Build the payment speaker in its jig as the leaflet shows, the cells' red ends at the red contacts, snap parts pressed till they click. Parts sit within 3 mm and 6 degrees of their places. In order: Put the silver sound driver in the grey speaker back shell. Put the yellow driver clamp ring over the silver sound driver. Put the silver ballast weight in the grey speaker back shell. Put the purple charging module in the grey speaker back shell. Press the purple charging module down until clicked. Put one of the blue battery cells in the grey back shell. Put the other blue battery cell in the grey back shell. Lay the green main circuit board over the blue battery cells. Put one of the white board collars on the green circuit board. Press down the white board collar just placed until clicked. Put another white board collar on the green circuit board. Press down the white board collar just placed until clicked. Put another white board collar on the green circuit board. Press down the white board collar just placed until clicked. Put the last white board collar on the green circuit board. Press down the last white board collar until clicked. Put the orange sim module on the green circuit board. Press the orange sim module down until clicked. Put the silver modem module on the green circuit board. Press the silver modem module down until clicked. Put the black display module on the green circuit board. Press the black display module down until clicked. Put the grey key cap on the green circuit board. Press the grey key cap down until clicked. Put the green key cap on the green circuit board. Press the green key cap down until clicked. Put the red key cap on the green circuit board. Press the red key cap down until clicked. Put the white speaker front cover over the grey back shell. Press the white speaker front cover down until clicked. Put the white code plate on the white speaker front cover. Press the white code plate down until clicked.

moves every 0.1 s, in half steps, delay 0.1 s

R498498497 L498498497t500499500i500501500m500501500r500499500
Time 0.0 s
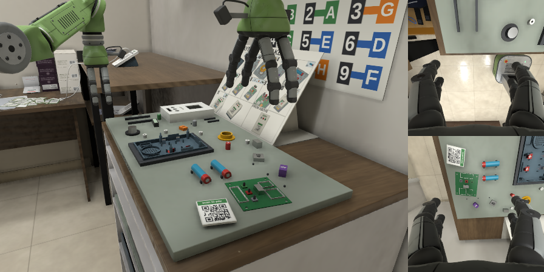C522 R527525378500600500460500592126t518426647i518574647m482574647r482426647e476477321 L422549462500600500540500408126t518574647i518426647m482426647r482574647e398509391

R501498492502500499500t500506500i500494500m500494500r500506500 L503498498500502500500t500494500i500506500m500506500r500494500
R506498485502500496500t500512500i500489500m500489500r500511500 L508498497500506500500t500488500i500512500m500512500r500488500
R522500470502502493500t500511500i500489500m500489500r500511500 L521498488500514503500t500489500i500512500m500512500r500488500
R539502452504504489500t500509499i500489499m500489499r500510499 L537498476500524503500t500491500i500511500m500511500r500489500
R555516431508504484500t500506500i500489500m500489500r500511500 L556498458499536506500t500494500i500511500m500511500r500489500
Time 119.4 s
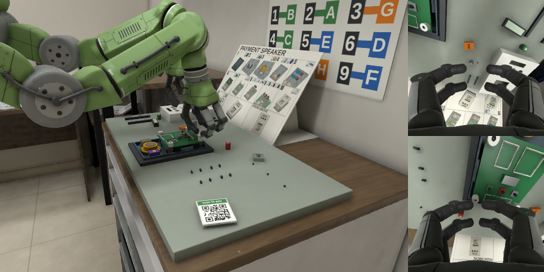C522 R504564421516598515434499575010t518489631i518515631m482511630r482489630e435527368 L489554466515598514434500575031t519524631i518477631m482476631r482524631e406516445

R501500502498500501500i500495500m500495500r500505500
R498500501498500501500t500503500i500495500m500495500r500505500
R498498501t500503500i500495500m500496500r500504500
R500500500t500504500i500495500
R500502500i500495500
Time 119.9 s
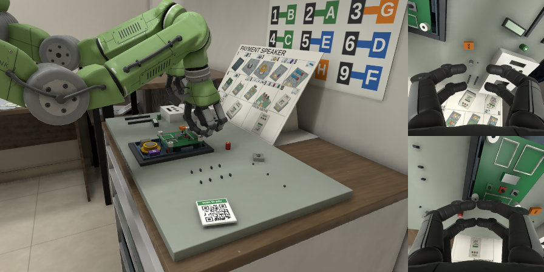C522 R505564421515598514434500575000t518494631i518508631m482507631r482494631e436526369 L489554466515598514434500575031t519524631i518477631m482476631r482524631e406516445

R499504498t500501499i500498498m500496498r500504498
R497508500t500502498i500496497m500494497r500506497
R496514498
R496520498
R495530497t500503498i500494497m500491495r500509495
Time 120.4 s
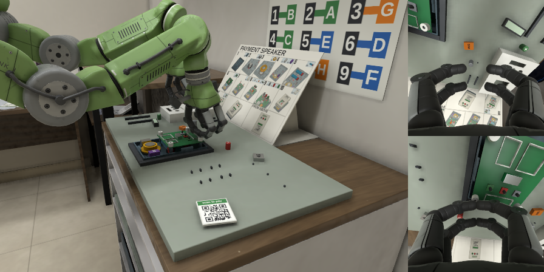C522 R505566421515598514434500575000t518495629i518507629m482506631r482494631e436527369 L488554466515598514434500575031t519524631i518477631m482476631r482524631e406516445

R495536497498500501500t500506498i500490496m500488493r500512493
R495538497
R493538495
hold
hold
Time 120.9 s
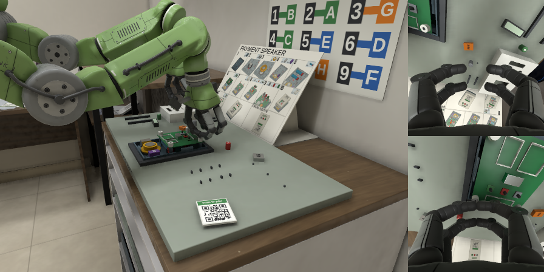C522 R505567421515598513434500575000t518495627i518507627m482506631r482495631e436527369 L488554465515598514434500575031t519524631i518477631m482476631r482524631e407516445

R495520497 L503508498
R498506497 L503518495502500496500
R498494497 L504530489505500493500
R502482496502496499500t500505499 L503540485507500489500
R515478490502488499500t500499499i500497498m500495496r500504496 L504544482507500489500
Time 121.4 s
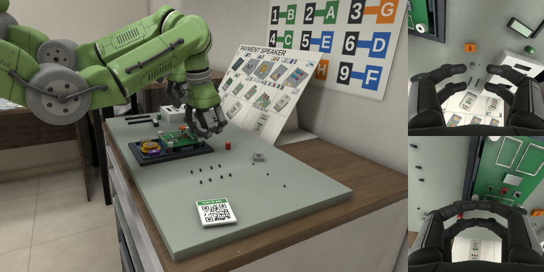C522 R505565421514598513434500575000t518495630i518506630m482506631r482495631e437526369 L490560464519597517434500575031t519524631i518477631m482476631r482524631e404521443

R532478485502478499500t500489501i500509500m500509499r500491499 L502540483507500489500
R554486478502464499500t500481502i500517501m500518500r500482500 L502532486507500492500
R575494472502450499500t500483502i500517501m500518500r500482500 L501524492503500495500
R591500467499440498500i500512501 L501514494
R597506465499438498500
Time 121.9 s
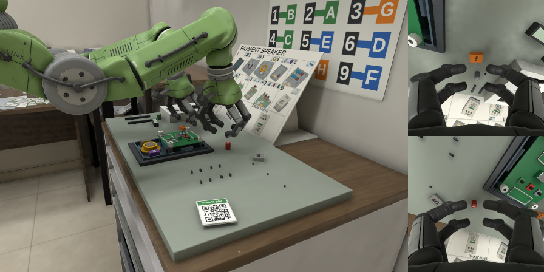C522 R521562416508598517411500546030t518476632i518523631m482523630r482477630e449519370 L491568461524595521433501575031t519524631i518477631m482476631r482524631e400525441

R586514468502444499500t500499499m500502500r500498500
R567522472502454499500
R542524482500468497500
R523520490500482497500
R506512495
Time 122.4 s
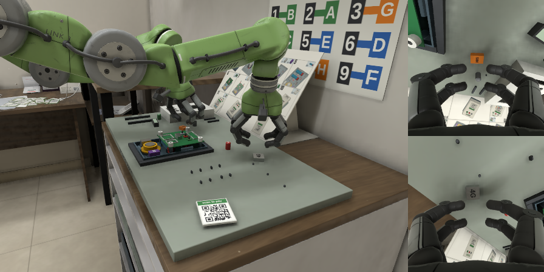C522 R537568410501598520401499511034t518475631i518525631m482524630r482475630e464511370 L491568461524595521434501575031t519524631i518477631m482476631r482524631e400525441

hold
hold
R498498501 L498498501
hold
hold
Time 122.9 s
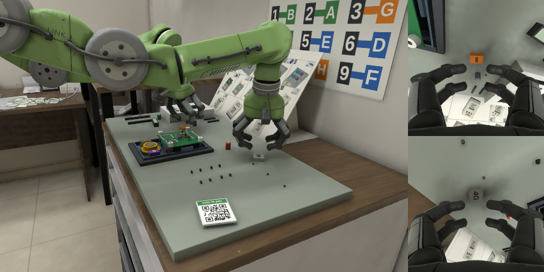C522 R538568410502598520401500511034t518475631i518525631m482524630r482475630e464511370 L491568461524595521434501575031t519524631i518477631m482476631r482524631e400525441

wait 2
L497506500502500499500
L498514501
L498520501
L500524500t500496500i500503500m500503500r500497500
L499524498t500494500i500505500m500505500r500495500
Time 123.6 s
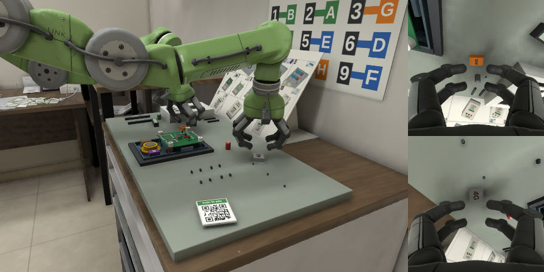C522 R538568410502598520401500511034t518475631i518525631m482524630r482475630e464511370 L491571461525595522433500575031t519524631i518477631m482476631r482524631e400526441

L498516501502500499500i500505500m500505500r500495500
L497508500t500497500i500505500m500505500r500495500
L497502500t500503500i500501500m500505500r500495500
Lm500505500r500495500
Lm500505500r500495500
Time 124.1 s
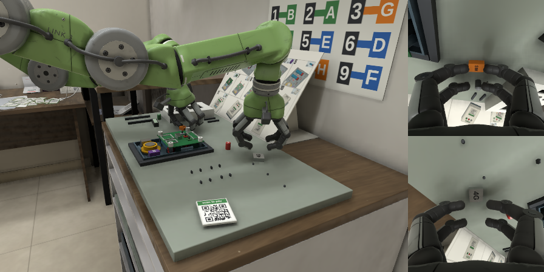C522 R538568410502598520401500511034t518475631i518525631m482524630r482475630e464511370 L491574461525594522433500575022t519519631i518481631m482483631r482517631e399527441

Lm500505500r500495500
Li500499500m500505500r500495500
Lm500505500r500495500
Lm500505500r500495500
Lm500505500r500495500
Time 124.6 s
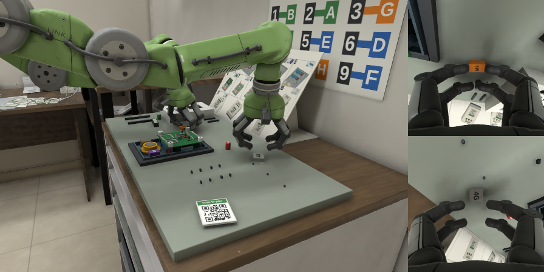C522 R538568410502598520401500511034t518475631i518525631m482524630r482475630e464511370 L491574461525594522433500575024t519521630i518481630m482491631r482509631e399527441

Lt500497500i500501500m500501499r500499499
Lt500495499i500505498m500504497r500496497
Lt500492498i500508497m500507495r500493495
Li500509497m500508496r500492496
Lt500494498i500509497
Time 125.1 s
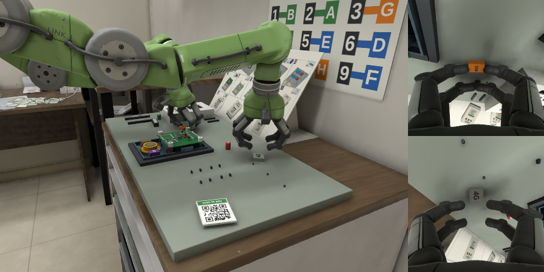C522 R538568410502598520401500511034t518475631i518525631m482524630r482475630e464511370 L491574462525594522433500575019t519517630i518482630m482494630r482506630e399527441

Lt500494498
L497498500
L497496500
L499486498t500495498i500508497m500506497r500494497
L499472498500502500500t500497499i500506498m500504498r500496498
L497456492500508500500i500505498m500503498r500497498
L493448485500516500500
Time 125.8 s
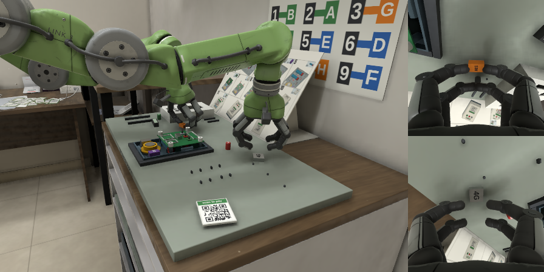C522 R538568410502598520401500511034t518475631i518525631m482524630r482475630e464511370 L491569461525594521435500576020t519518631i518482630m482494630r482506630e399526441

L493450472500528500500
L492458461500542500500
L490474449500554500500i500506498m500504498r500496498
L487488441500562500500t500496498i500507497m500505498r500495498
L487496439500566500500t500495498m500506497r500494497
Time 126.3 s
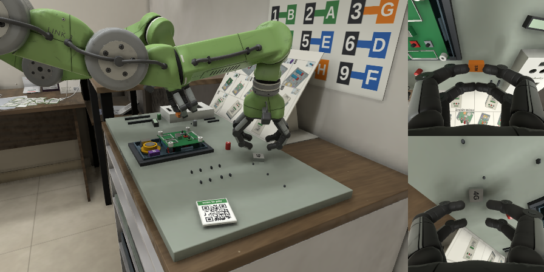C522 R538568410502598520401500511034t518475631i518525631m482524630r482475630e464511370 L490560451531594512464500593020t519518631i518482631m482494630r482506630e397524440

L489498440500566500500i500508496
L489500440498564501500t500494497i500509496m500507496r500493496
L487500439498564501500i500510496
L487500439500566500500
L490498439500566500500
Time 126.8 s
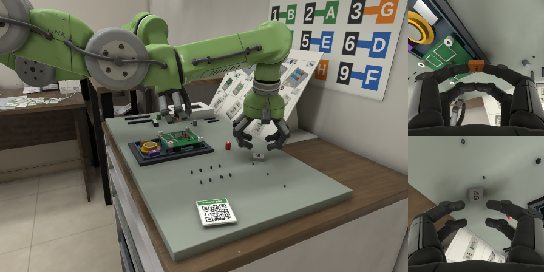C522 R538568410502598520401500511034t518475631i518525631m482524630r482475630e464511370 L487560433532594491529499596019t519517631i518482630m482494630r482506630e393524438

L490498439497566500500
L490498439497564500500
L489500440500564500500t500496498i500506497m500505497r500495497
L490500442500562500500i500506498m500504498r500496498
L492506451500554500500t500497498i500505498m500503498r500497498
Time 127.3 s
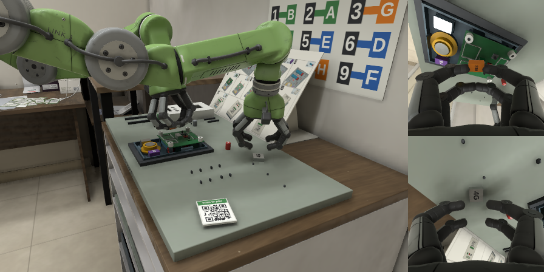C522 R538568410502598520401500511034t518475631i518525631m482524630r482475630e464511370 L485561416521595475577500564019t519517631i518482630m482494630r482506630e397522437

L491512459499544498500
L495512474499528498500i500505498
L496510485500516500500
hold
L497502500500502500500
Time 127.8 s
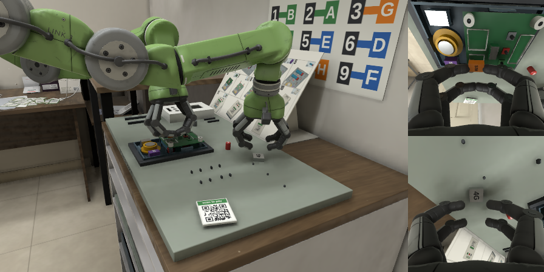C522 R538568410502598520401500511034t518475631i518525631m482524630r482475630e464511370 L484563410514595471590500544020t519518630i518482631m482494630r482506630e400521435

hold
hold
L497498500
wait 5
L497498502
hold
hold
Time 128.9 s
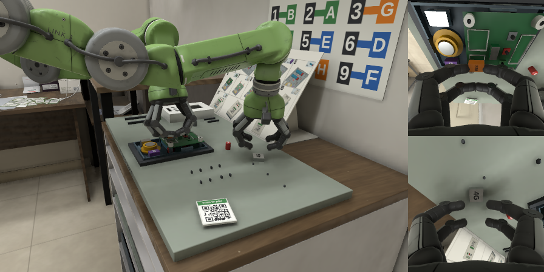C522 R538568410502598520401500511034t518475631i518525631m482524630r482475630e464511370 L484563410514594471590500544020t519518630i518482631m482494630r482506630e400521435

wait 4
L500500500497500500500
L502504499
L502506499497500500500
L499508498
L497510500
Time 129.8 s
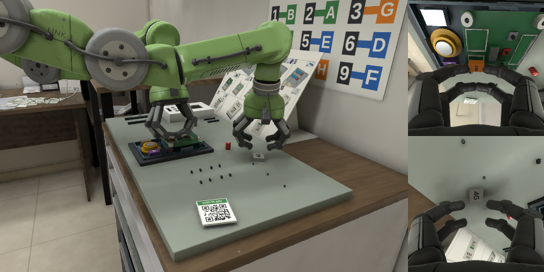C522 R538568410502598520401500511034t518475631i518525631m482524630r482475630e464511370 L485565409514594469590501544020t519518630i518482631m482494630r482506630e400522436

L497510500t500498499i500504498m500502499r500498499
L497506500t500499500i500501500m500501500r500499500
L498504501t500501500i500499500m500499500r500501500
Li500499500m500499500r500501500
Lt500502500i500498500m500498500r500502500
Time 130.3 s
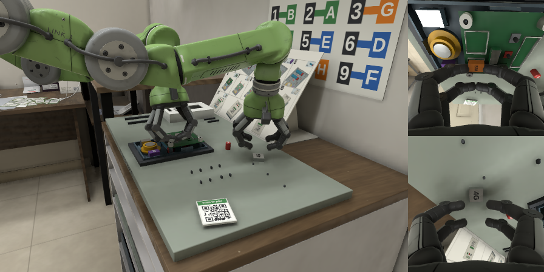C522 R538568410502598520401500511034t518475631i518525631m482524630r482475630e464511370 L485566410514594469590501544022t519519631i518481630m482493630r482507630e400522436

Lt500503500i500497501m500497500r500503500
Lt500506500i500493501m500493500r500507500
Lt500508500i500493500m500486500r500514500
L497498500i500496500
Lt499505500i500500499
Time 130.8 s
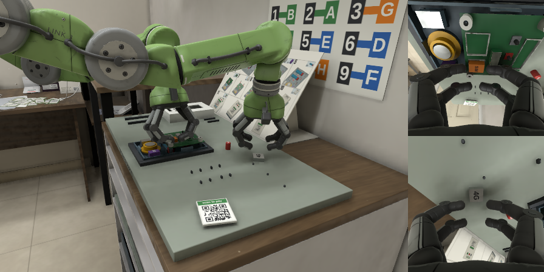C522 R538568410502598520401500511034t518475631i518525631m482524630r482475630e464511370 L485567410515594469590501544036t519526630i518474631m482481630r482519630e400522436

Li500503500
Lt499501500
Lt500500501
Lt500499501
L499498498500500500500t500498501
L499492498
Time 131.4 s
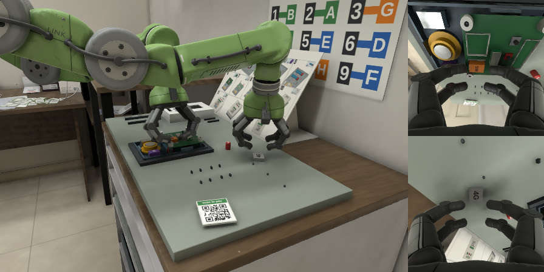C522 R538568410502598520401500511034t518475631i518525631m482524630r482475630e464511370 L485566410515594469590500544035t518528631i518477631m482478630r482522630e400522436

L499486498t500498500
L497482500
L497486500t500494500i500505500m500505500r500495500
L497490500t500494500
L497496500503500500500t500495500i500505500m500505500r500495500
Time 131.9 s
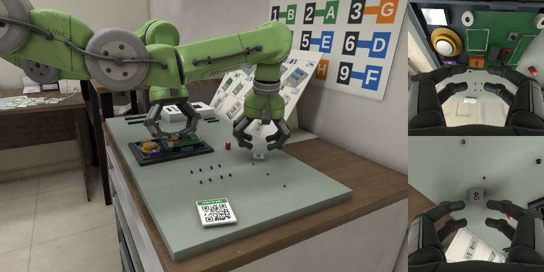C522 R538568410502598520401500511034t518475631i518525631m482524630r482475630e464511370 L485563409515594469590500544028t518523631i518479631m482480630r482520631e400521436

L497498500507500502500t500496500i500505500m500505500r500495500
L499500498508500504500i500505500m500505500r500495500
L500500500508500504500t500497500i500505500m500505500r500495500
L500502500508500504500t500496500i500505500m500505500r500495500
L499500498508500504500t500496500i500505500m500505500r500495500
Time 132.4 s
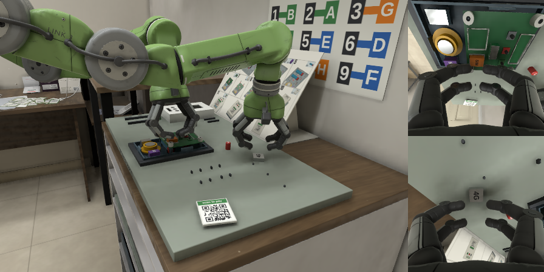C522 R538568410502598520401500511034t518475631i518525631m482524630r482475630e464511370 L485564409512596474590500544015t518517631i518486631m482487630r482513631e402520434

L496500498510500503500t500496500i500505500m500505500r500495500
L497500500508500501500t500495500i500505500m500505500r500495500
L497502500507500502500t500495500i500505500m500505500r500495500
Lt500495500i500505500m500504500r500496500
L497502500503500500500t500495500
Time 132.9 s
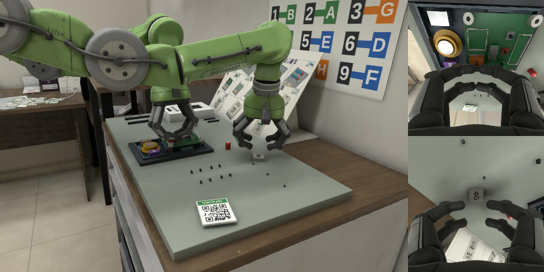C522 R538568410502598520401500511034t518475631i518525631m482524630r482475630e464511370 L485564409510598481590500544002t518510631i518493631m482493631r482507631e404519433

L498504501t500495499
L497506500t500498498i500504497m500505497r500495497
L497510500t501498498i500505497m500506497r500494497
L494516499t501496497i500508495m500509495r500491495
L493524501t500494496i500511494m500512493r500488493
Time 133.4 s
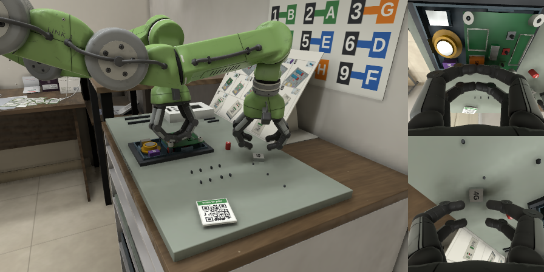C522 R538568410502598520401500511034t518475631i518525631m482524630r482475630e464511370 L485565409510598482590499544000t518507630i518495630m482494631r482506631e404519433

L493532501t500494497
L493536501m500512493
L493536501r500488493
L493536501
hold
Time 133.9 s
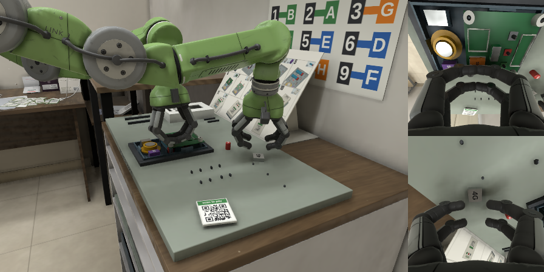C522 R537568410502598520401500511034t518475631i518525631m482524630r482475630e464511370 L485566409511598483590498544000t519507627i518496627m482494631r482506631e404519432

hold
R501506502 L494520502i500510498
R500514503500498500500 L495504504i500509498m500511493r500489493
R498522504 L497492505t500495500i500509498
R497524502t500504500i500497500m500498500r500502500 L496482508i500508497m500510494
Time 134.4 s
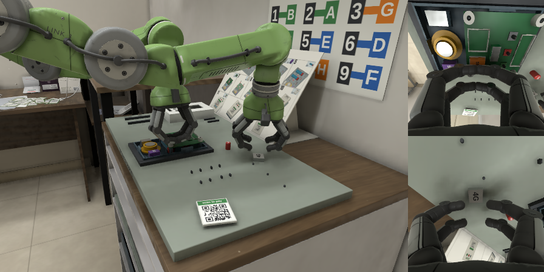C522 R538571410502598520401500510034t518475631i518525631m482524630r482475630e464512370 L485566409509598483590499544000t519507629i518496629m482494631r482506631e404519432

R496522501499500498500t500506500i500495500m500495500r500505500 L490476523497502500500t500499499i500503498m500505496r500495496
R494514499i500495500 L481474543497504500500t500507500i500492500m500494498r500506498
Rt500503500i500495500m500495500r500505500 L469484570496504498500t500513502i500485501m500487500r500514500
Rt500497500i500495500m500495500r500505500 L462492594496506498500i500485501m500487500
Ri500501500m500495500r500505500 L458498612497508500500t500507500i500490501m500490501r500510501
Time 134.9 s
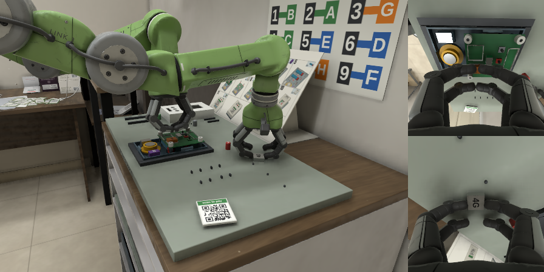C522 R537575411502598519401500510024t518480631i518520631m482519630r482481630e464513370 L480561420510598480591500542013t519516631i518487630m482487630r482513630e398519438

Ri500501500m500495501r500505501 L457500620497510500500
Rm500495500r500505500 L457504623497510500500
R497500500m500495500r500505500 L456508619500508500500
R497500500m500495500r500505500 L459518603500508500500
Rm500495500r500505500 L466526583500506500500
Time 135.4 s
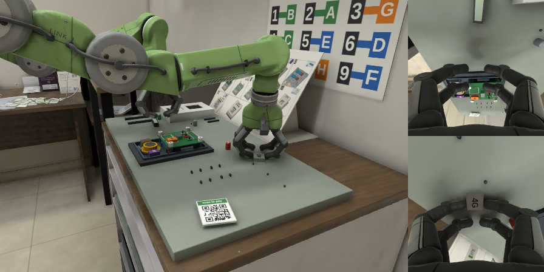C522 R537575411502598519401500510026t518477630i518520630m482512631r482487631e464513370 L470562448509597477594500535024t519520630i518480631m482480631r482520631e391518444

Rm500495500r500505500 L479528557500504500500
Rm500495500r500505500 L489522531
Rt500505500i500498500m500498499r500502499 L494512512
Rt500507499i500494498m500496497r500504497
Rt500509498i500490497m500492495r500508495
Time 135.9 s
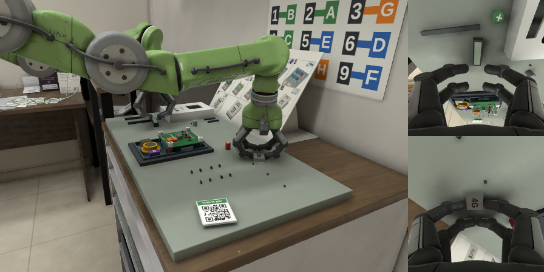C522 R537575411502598519401500510024t518479630i518519630m482507631r482493631e464513370 L464568461508597476595500532024t519520630i518480631m482480631r482520631e388520447

Rt500507497i500490496m500492495r500508495
Rt500507497i500490496m500492496r500508496
hold
Rt500504499i500494498m500496498r500504498
R497498500t500505499i500493498m500495498r500505498
R497496500t500505498i500492497m500494497r500506497
R497486500i500493497m500495497r500505497
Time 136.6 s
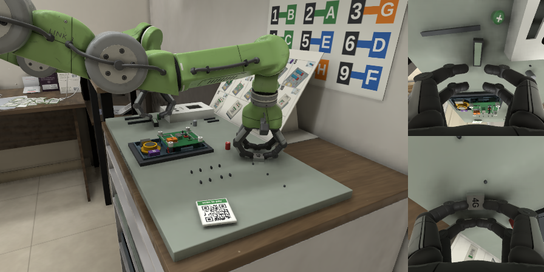C522 R537575411502598519401500510021t518481631i518519631m482506630r482494630e464513370 L464568461508597476595500532024t519520630i518480631m482480631r482520631e388519447

R496474501t500504498i500494497m500497498r500503498
R487460503500496500500
R472450507500492500500
R450448514500488500500m500496498r500504498
R428454521500482500500t500505498i500493497m500495497r500505497
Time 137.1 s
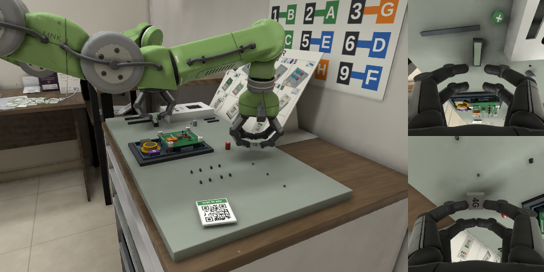C522 R532565412502598520400501505021t518481631i518519631m482506630r482494630e460513370 L464568461508597476595500532024t519520630i518480631m482480631r482520631e388519447

R403470528500474500500i500492497m500494497r500506497
R388484532501470502500t500506497i500491496
R380494536500468503500i500490496m500493496r500507496
R380498538500468503500t500507497m500492496r500508496
R379502537500468503500
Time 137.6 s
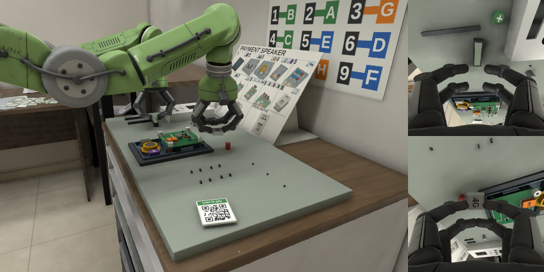C522 R504560420497598520402501480021t518481631i518518631m482506630r482494630e442520369 L464568461508597476595500532024t519520630i518480631m482480631r482520631e389519447

R382502534500468503500
R392502531498470501500
R405502529501474502500
R432508520501482502500
R456512512500488503500
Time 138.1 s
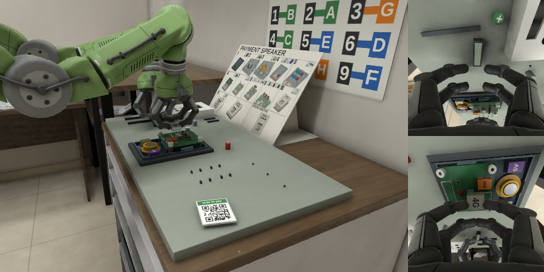C522 R478561427493598518409501458021t518482631i518519631m482506630r482494630e428523366 L464568461508597476595500532024t519520630i518480631m482480631r482520631e389519447

R477514506t500506497i500491496m500493496r500507496
R491510502t500504498i500494498m500496498r500504498
R497506500t500503498i500495498m500497498r500503498
L499498498500502500500
Ri500494497
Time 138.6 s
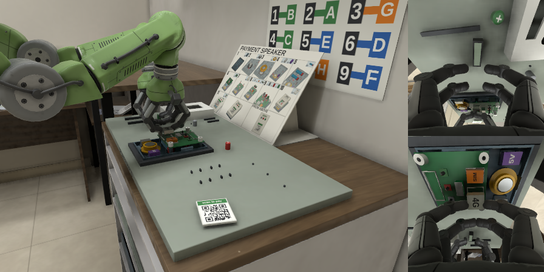C522 R475564428491598518410500456022t518481631i518519631m482506630r482494630e427524366 L464568461508597476595500532024t519520630i518480631m482480631r482520631e389519447

L499498498500500500500
hold
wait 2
R499502498502498499500
R499504498
R499508498
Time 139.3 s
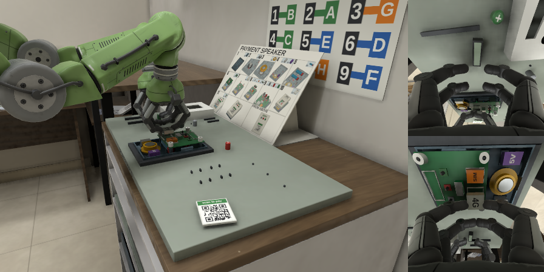C522 R475564428491598518411500455021t518481631i518519631m482506630r482494630e427524366 L465568461508597476595500532024t519520630i518480631m482480631r482520631e389519447

R499510498
R499510498
R499510498t500503499i500496499m500497499r500503499
R499508498t500501500i500498500m500499500r500501500
R499506498t500499500i500501500m500501500r500499500
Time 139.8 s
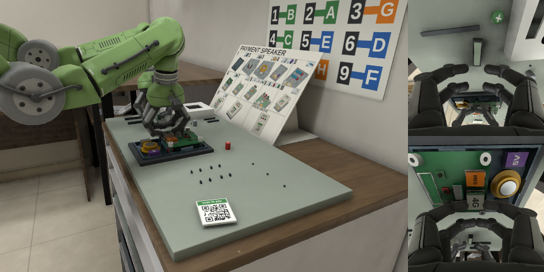C522 R476567428491598518411500455022t518481631i518519631m482506631r482494631e427525366 L465568461508597476595500532024t519520630i518480631m482480631r482520631e389519447

Rt500499500i500501500
Rt500498499i500502500m500502499r500498499
Rt500498499i500503500m500503499r500497499
Rt500495500i500507501m500507500r500493500
Rt500494500i500511501m500515501r500485501
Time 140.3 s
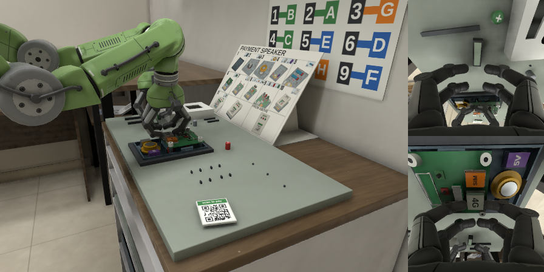C522 R476568428491598518411500455028t518478630i518522630m482510630r482490630e427526365 L465568461508597476595500532024t519520630i518480631m482480631r482520631e389519447

Rt500494500i500506500
Ri500501500
Rt500498501i500497500
Rt500500501i500496500
hold
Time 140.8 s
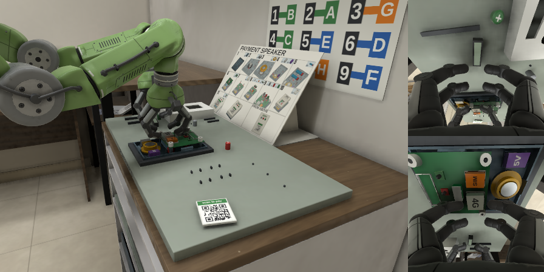C522 R476567428492598518411501455037t518473631i518526631m482523631r482477631e426526365 L464568461508597476595500532024t519520630i518480631m482480631r482520631e389519447

R497498500t500501500
R497492500
R497486500
R499482498t500501500
R499486498t500506500i500495500m500494500r500506500
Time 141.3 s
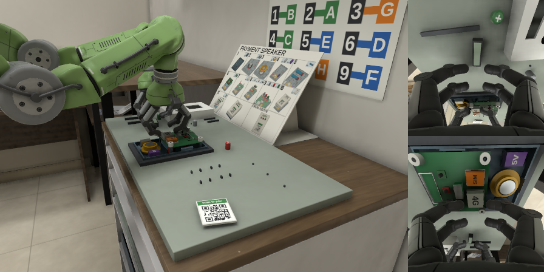C522 R475566428492598518411501455035t518473631i518524631m482523631r482477631e427525366 L465568461508597476595500532024t519520630i518480631m482480631r482520631e389519447

R499492498t500506500
Rt500505500i500495500
Rt500504500i500495500m500494500r500506500
Ri500495500m500494500r500506500
Rt500503500i500495500m500494500r500506500
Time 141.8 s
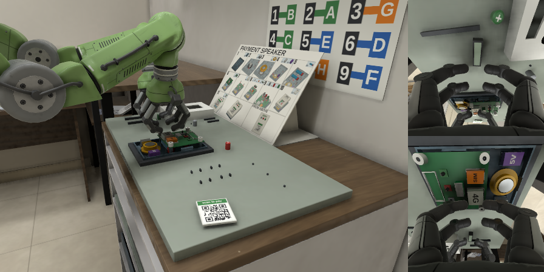C522 R476564428491598518411500455020t518481631i518517631m482515631r482485631e427524366 L465568461508597476595500532024t519520630i518480631m482480631r482520631e389519447

Rt500504500i500495500m500494500r500506500
Rt500504500i500495500m500494500r500506500
R499500498498500501500t500505500i500495500m500494500r500506500
Rt500505499i500495499m500494499r500506499
Rt500505499i500495499
